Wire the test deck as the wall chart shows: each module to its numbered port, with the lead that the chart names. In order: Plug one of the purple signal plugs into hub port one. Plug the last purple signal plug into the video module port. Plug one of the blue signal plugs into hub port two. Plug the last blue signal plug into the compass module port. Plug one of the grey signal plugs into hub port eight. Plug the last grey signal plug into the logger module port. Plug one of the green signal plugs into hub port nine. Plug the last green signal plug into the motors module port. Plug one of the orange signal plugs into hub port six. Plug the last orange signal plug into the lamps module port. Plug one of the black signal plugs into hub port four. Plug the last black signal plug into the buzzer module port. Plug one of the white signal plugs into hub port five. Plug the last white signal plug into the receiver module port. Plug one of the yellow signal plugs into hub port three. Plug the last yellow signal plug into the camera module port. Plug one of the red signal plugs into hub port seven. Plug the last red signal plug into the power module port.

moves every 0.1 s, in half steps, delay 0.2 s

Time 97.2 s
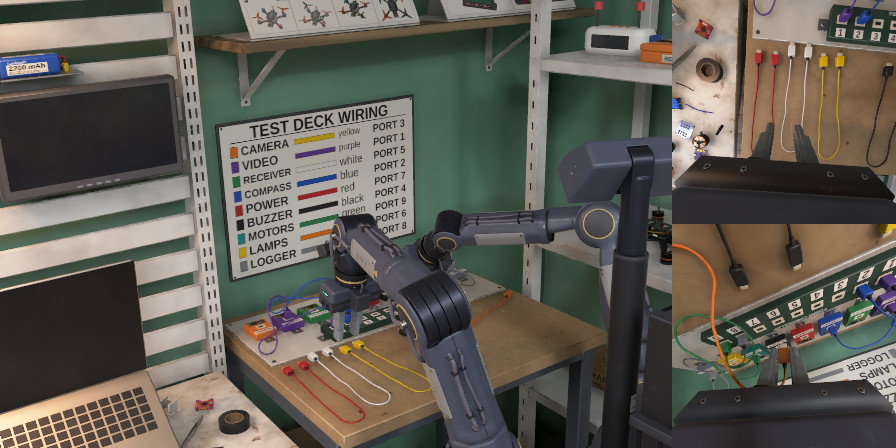C519 R531685683464573558410490457015e623631619 L496677601489598518585500553027e530625517

R496504509504490493500
hold
hold
R503512495
R504526493
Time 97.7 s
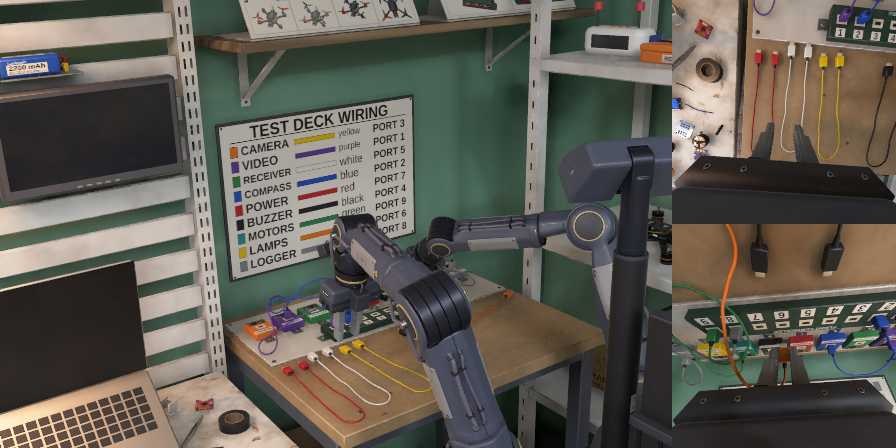C519 R529688686464573558415500447015e622632621 L496677601489598518585500553027e530625517

R504534493
R503530495
R501522498
R501516498
R501514498
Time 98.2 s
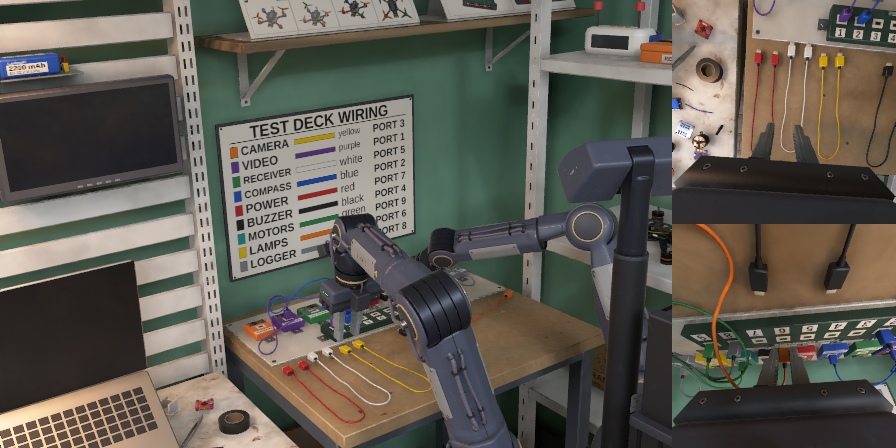C519 R530695685464573558415500447015e621633621 L496677601489598518585500553027e530625517

R503516499
R503520499
R503524499
R503528499
R503526499
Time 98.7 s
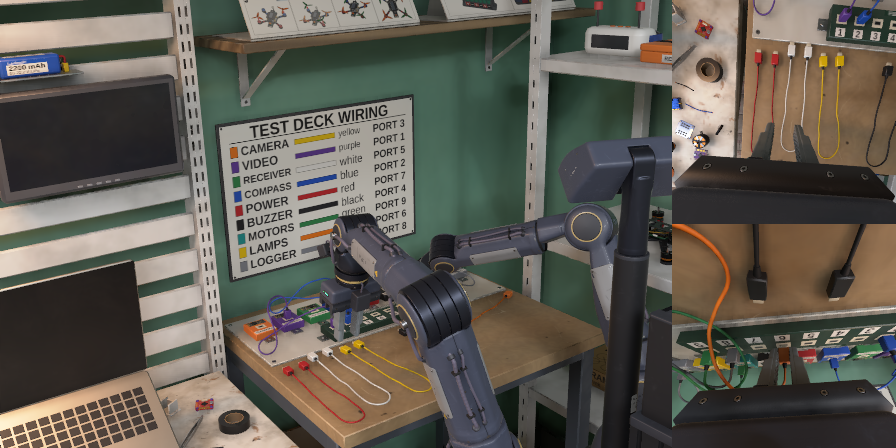C519 R530698685463572559415500447015e621633621 L496677601489598518585500553027e530625517

R503520499
hold
hold
R503510499
R503504499495500497511
R503502499
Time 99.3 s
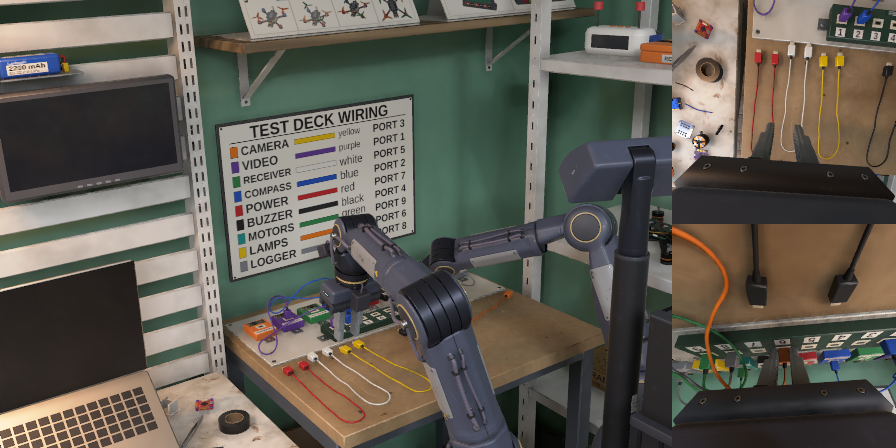C519 R530698685463572559415500447015e620633621 L496677601489598518585500553027e530625517

hold
hold
R502496497
R506488492
R510476485
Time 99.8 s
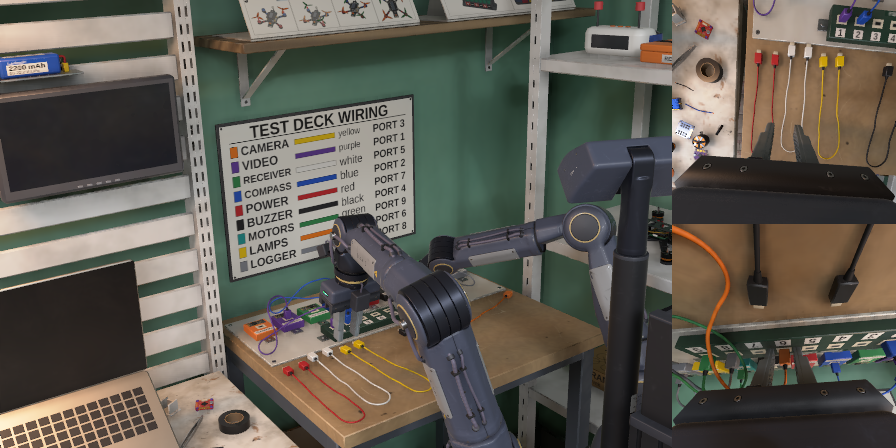C519 R530699685464573557415500447026e620633622 L496677601489598518585500553027e530625517

R515456478
R518438473499506504500
R516422477493526514500
R517418485487550527500
R533426501480574540500
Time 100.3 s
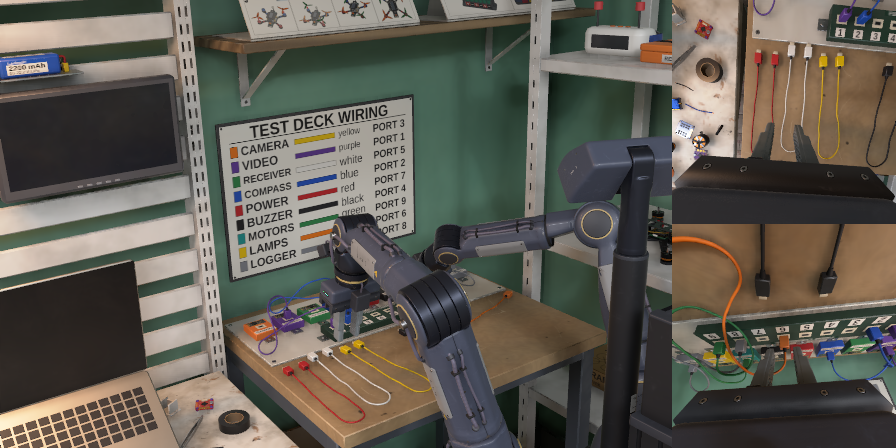C519 R533687680465573559412496452026e626630617 L496677601489598518585500553027e530625517

R555444511478586550500
R573460520480596559500
R580474525482596558500
R582484529484596559500
R584490530489596560500
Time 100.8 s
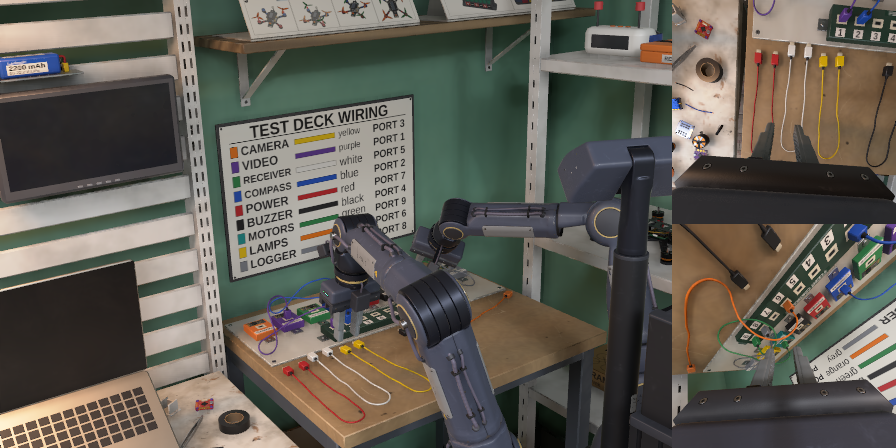C519 R547674683480572567415453525026e629626611 L496677601489598518585500553027e530625517

R584494530493596560500
R584498530496596563500
R582498529499594562500
R584500530502594562500
R582504529506594562500
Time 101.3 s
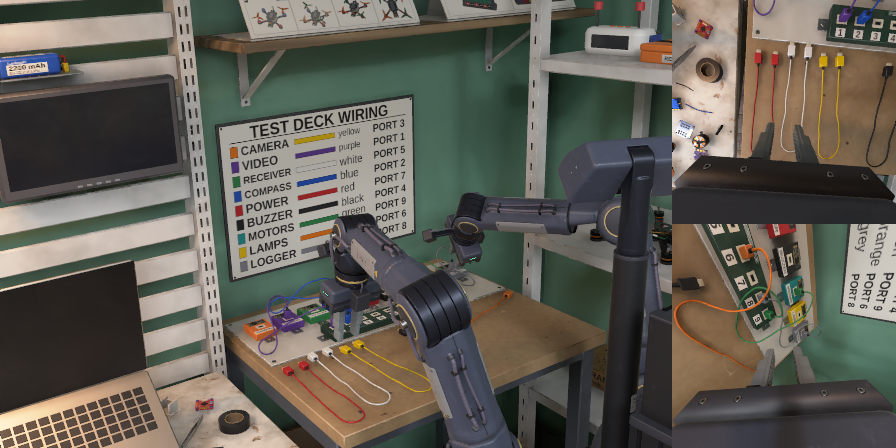C519 R567673691500571571494429571026e634625607 L496677601489598518585500553027e530625517

R582508529511594563500e498498492
R582512529514594562500
R577518528517592560500
R568536524520592559500
R554554520523594559500
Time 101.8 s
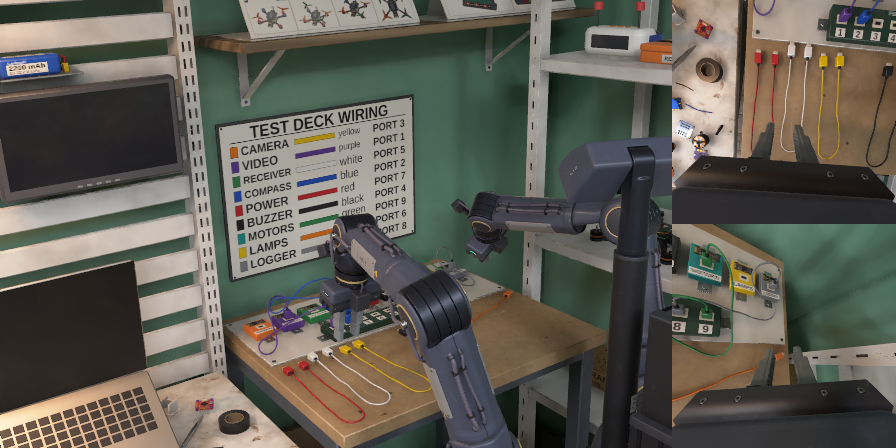C519 R588675699520569569578446532026e634624606 L496677601489598518585500553027e530625517

R534564511527594557500
R514562505531590555500
R501546498527574545500
R501528498521552533500
R501514498512530518500
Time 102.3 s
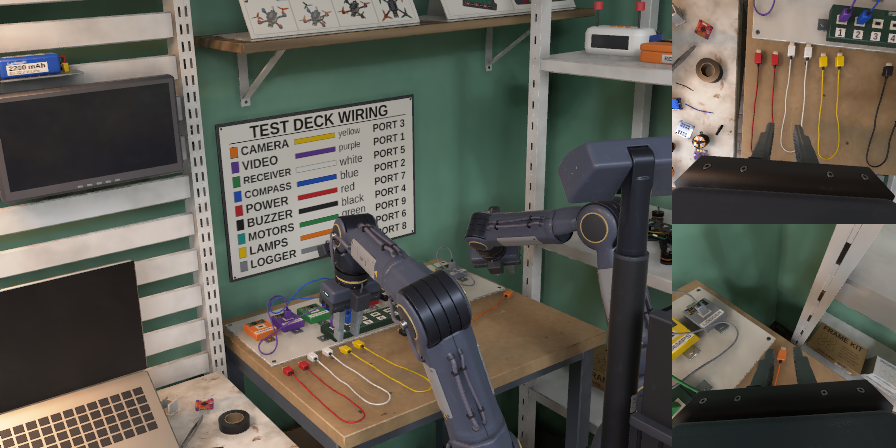C519 R595690702538568562589491455026e622627608 L496677601489598518585500553027e530625517

hold
hold
hold
R513520513497498501500
R521542526496496502500
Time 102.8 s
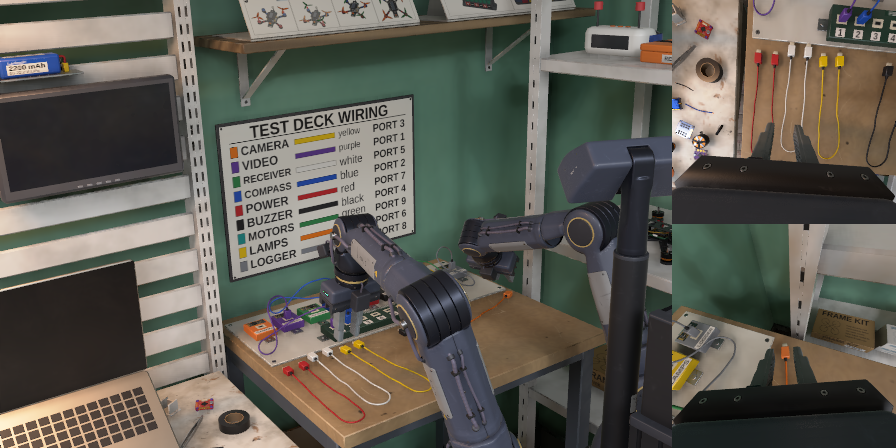C519 R595692702541568561583500443026e618628609 L496677601489598518585500553027e530625517

R519560525
R511562512
R503542502
hold
hold
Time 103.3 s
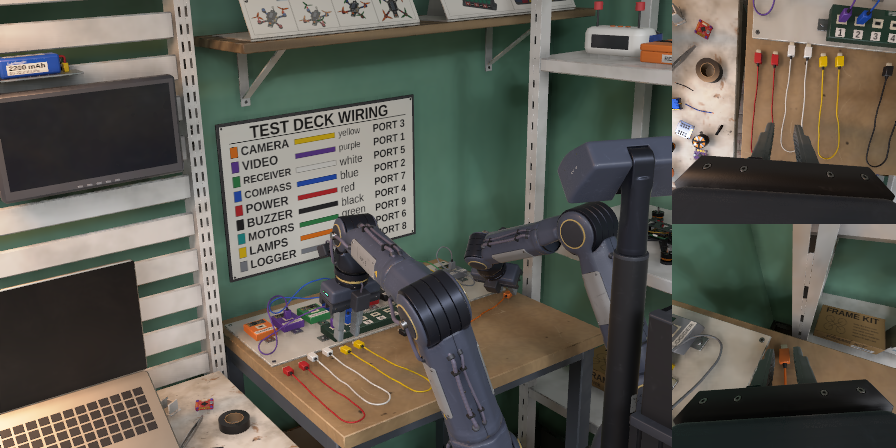C519 R598704706540569560583500445026e616630613 L496677601489598518585500553027e530625517

R501498498499500502474
hold
hold
hold
hold
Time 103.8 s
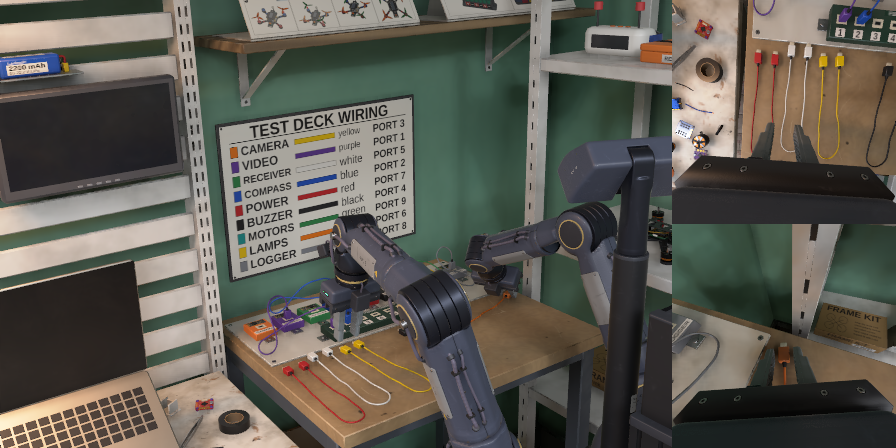C519 R598704706539570560583500445024e616630613 L496677601489598518585500553027e530625517

hold
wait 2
R501484498
R501464498501498498500
R497434498498492496500
R492410497492480487500
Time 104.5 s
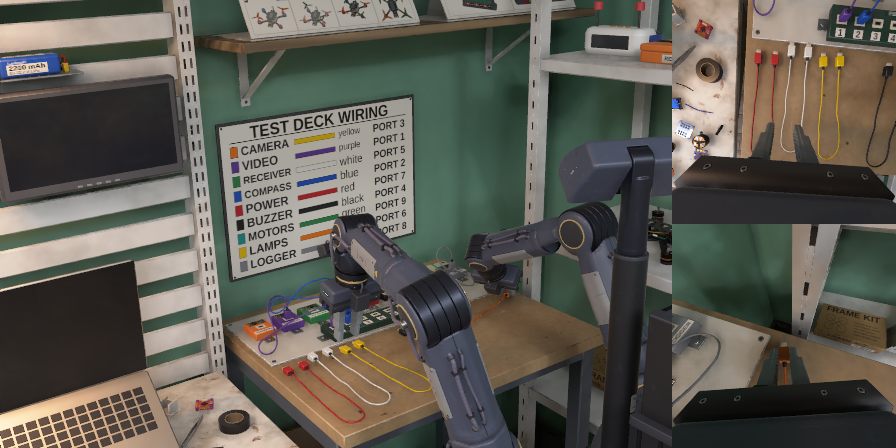C519 R598701706539570560584500445015e617630612 L496677601489598518585500553027e530625517

R477398492483454472500
R461400486476428457500
R445408482474414449500
R434414480475408444500
R428420478479408442500
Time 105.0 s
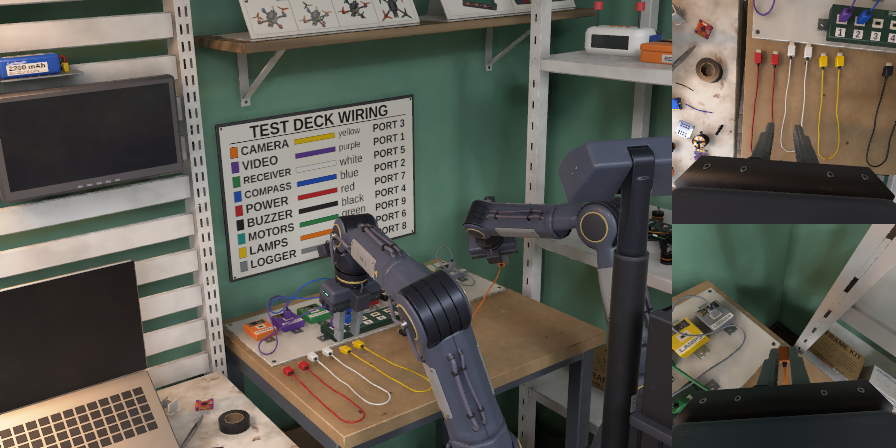C519 R590678704529570565595469491015e627626609 L496677601489598518585500553027e530625517

R424422480480408441500
R420422490484406438500
R418426503486406438500
R424432526491406438500
R429442548494406441500
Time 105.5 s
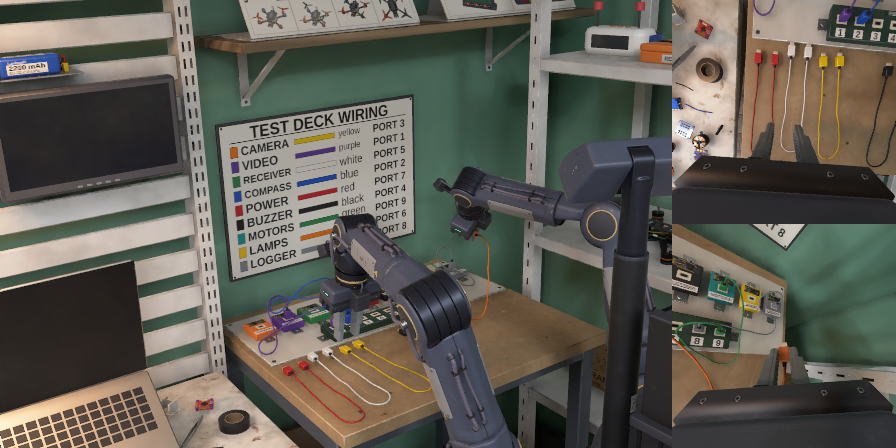C519 R570658701510571570544434561015e625627611 L496677601489598518585500553027e530625517

R442458567499412444500
R457474575503420449500
R466502576506420448500
R470536576506412444500
R479570560510408442500
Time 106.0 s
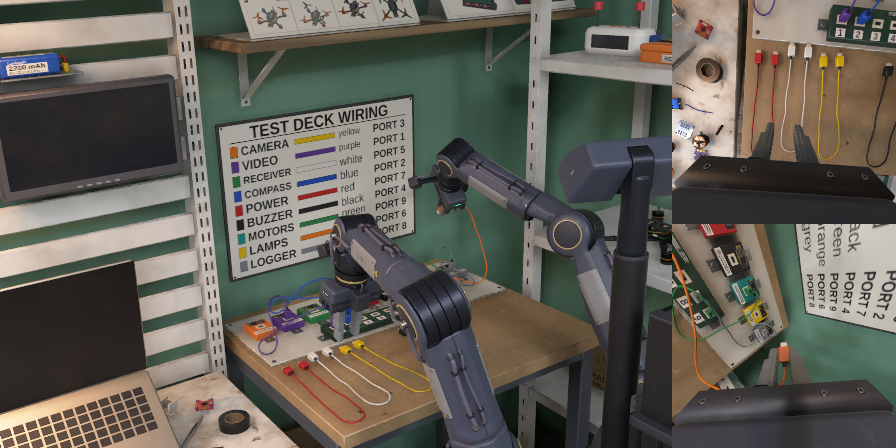C519 R556649717492572569458435563015e612639626 L496677601489598518585500553027e530625517

R487592537515406442500
R494606515518402442500
R501610503519404443500
R498606503521408447500e562510533
R494592508524412451500
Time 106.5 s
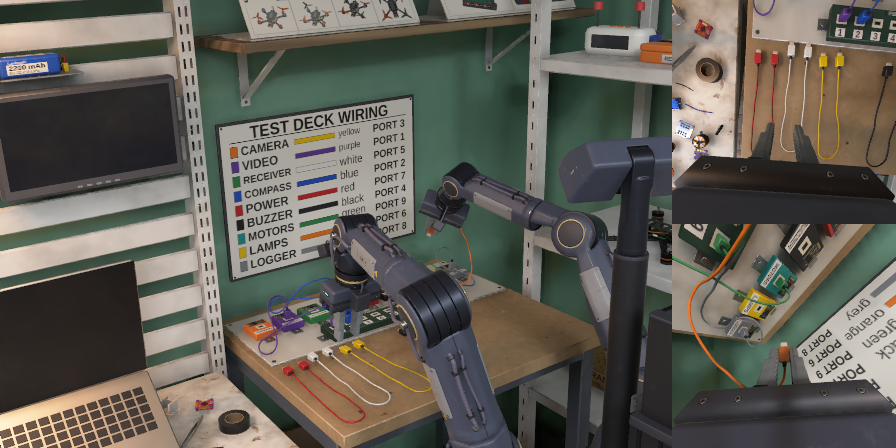C519 R552673726474573564405470495015e622640633 L496677601489598518585500553027e530625517

R493568514519430462500
R490540515512460479500
R491516513506484492500
hold
hold
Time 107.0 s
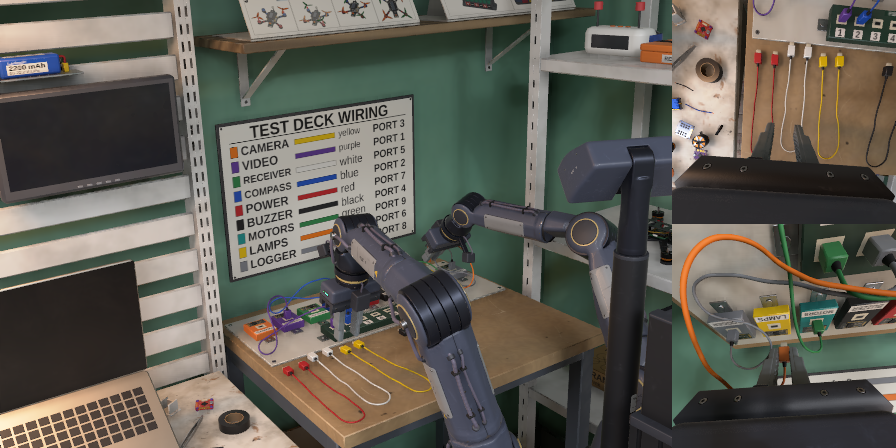C519 R550688730464573558415500447015e628646641 L496677601489598518585500553027e530625517

hold
hold
hold
R501514498
R501530498
R503536499498500499500
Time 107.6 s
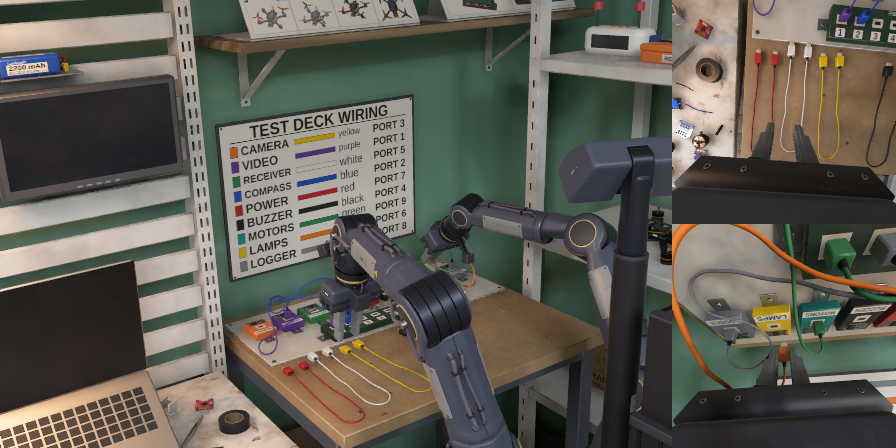C519 R550689730464573558415500447015e628646641 L496677601489598518585500553027e530625517

R504530501
R511518502
R515508506
R516498508
R511498505
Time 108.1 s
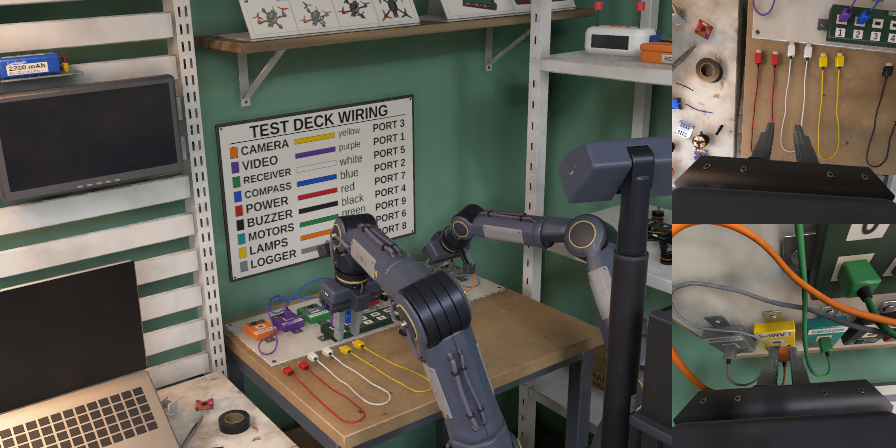C519 R552696731464573557415500447015e629647642 L496677601489598518585500553027e530625517

R506500502
R503504499
R501510498
R501516498
R501522498
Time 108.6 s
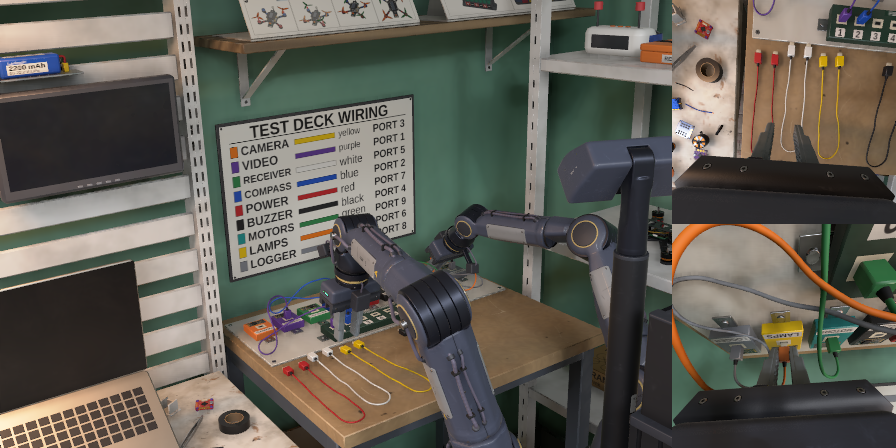C519 R553696732464573558415500447015e630647643 L496677601489598518585500553027e530625517

R501526498
R501528498
R501526498
R501522498
hold
